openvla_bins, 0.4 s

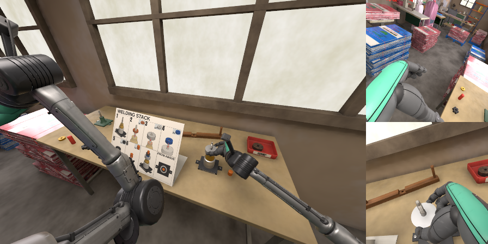R 143 134 604, -59 27 77, 64 -42 64, 34, tips 14 12 124, 14 77 125, 6 45 63, -10 43 56, -22 41 51. L -420 -33 323, -42 14 90, 85 -30 44, 96, tips 15 12 123, 21 -106 124, 4 -106 125, -13 -107 122, -28 -104 102. Base. Camera 568, -1 -84 -54

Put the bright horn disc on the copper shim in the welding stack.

133 125 121 128 128 128 100 126 98 134 124 155 135 128 128 128 128 128 128 128 128 128 128 128 128 128 128 128 255 128 128 128 128 128 128 128 128 128 128 128 128 128 128 128 128 128 128
